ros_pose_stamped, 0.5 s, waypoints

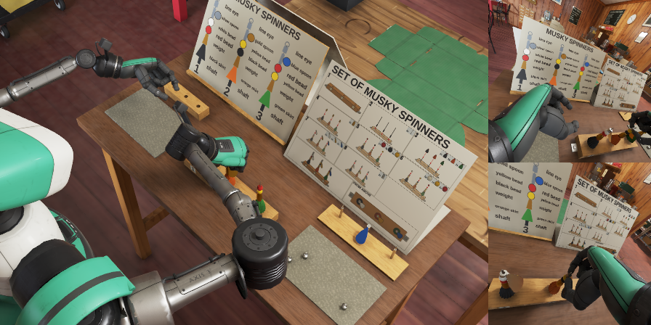R 522 4 130, 14 14 -98, 90 -43 7, 3, tips 17 33 106, 19 57 108, 7 44 68, -10 42 61, -21 40 55. L 542 257 178, 12 -86 -50, -99 -13 0, 14, tips 15 -27 124, 15 -68 126, 6 -43 74, -10 -40 66, -21 -39 60. Base. Camera -10 -590 1181, 42 43 -80, 72 -69 1
right_pose: {position: {x: 0.5223, y: 0.0041, z: 0.1297}, orientation: {x: -0.839, y: -0.534, z: -0.096, w: 0.022}}
right_gripper: {position: 0.0028}
right_thumb: {thumb_x: 0.0175, thumb_y: 0.0325, thumb_z: 0.1064}
right_index: {index_x: 0.0191, index_y: 0.0567, index_z: 0.1082}
right_middle: {middle_x: 0.0068, middle_y: 0.0440, middle_z: 0.0678}
right_ring: {ring_x: -0.0099, ring_y: 0.0417, ring_z: 0.0605}
right_little: {little_x: -0.0212, little_y: 0.0399, little_z: 0.0549}
left_pose: {position: {x: 0.5416, y: 0.2570, z: 0.1777}, orientation: {x: 0.652, y: -0.570, z: 0.376, w: 0.329}}
left_gripper: {position: 0.0141}
left_thumb: {thumb_x: 0.0147, thumb_y: -0.0265, thumb_z: 0.1242}
left_index: {index_x: 0.0150, index_y: -0.0678, index_z: 0.1256}
left_middle: {middle_x: 0.0063, middle_y: -0.0434, middle_z: 0.0744}
left_ring: {ring_x: -0.0099, ring_y: -0.0399, ring_z: 0.0657}
left_little: {little_x: -0.0213, little_y: -0.0389, little_z: 0.0597}
base: {forward: 0.0000, left: 0.0000, turn_left: 0.000}

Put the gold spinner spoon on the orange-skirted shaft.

right_pose: {position: {x: 0.5224, y: 0.0040, z: 0.1298}, orientation: {x: -0.839, y: -0.534, z: -0.096, w: 0.021}}
right_gripper: {position: 0.0101}
right_thumb: {thumb_x: 0.0175, thumb_y: 0.0295, thumb_z: 0.1064}
right_index: {index_x: 0.0181, index_y: 0.0637, index_z: 0.1072}
right_middle: {middle_x: 0.0058, middle_y: 0.0439, middle_z: 0.0732}
right_ring: {ring_x: -0.0099, ring_y: 0.0416, ring_z: 0.0642}
right_little: {little_x: -0.0214, little_y: 0.0398, little_z: 0.0583}
left_pose: {position: {x: 0.5422, y: 0.2571, z: 0.1781}, orientation: {x: 0.652, y: -0.572, z: 0.377, w: 0.325}}
left_gripper: {position: 0.0140}
left_thumb: {thumb_x: 0.0148, thumb_y: -0.0265, thumb_z: 0.1243}
left_index: {index_x: 0.0146, index_y: -0.0668, index_z: 0.1255}
left_middle: {middle_x: 0.0062, middle_y: -0.0434, middle_z: 0.0741}
left_ring: {ring_x: -0.0100, ring_y: -0.0400, ring_z: 0.0655}
left_little: {little_x: -0.0214, little_y: -0.0393, little_z: 0.0593}
base: {forward: 0.0000, left: 0.0001, turn_left: 0.000}
